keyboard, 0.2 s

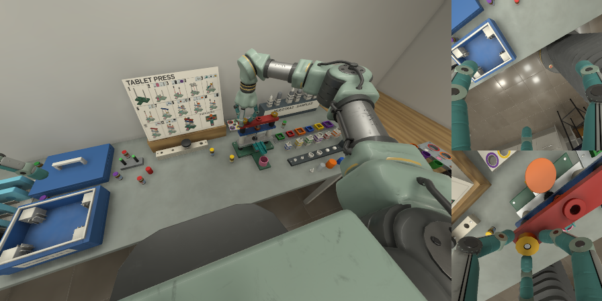R 84 454 545, 0 100 0, 63 0 -77, 41, tips 0 -28 146, 24 14 146, -25 14 147. L -407 231 108, 0 100 0, 95 0 31, 142, tips 0 82 147, 71 -41 147, -71 -41 147. Base. Camera 682, 0 78 63, 100 0 0

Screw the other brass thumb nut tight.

R> r1 s1 q25
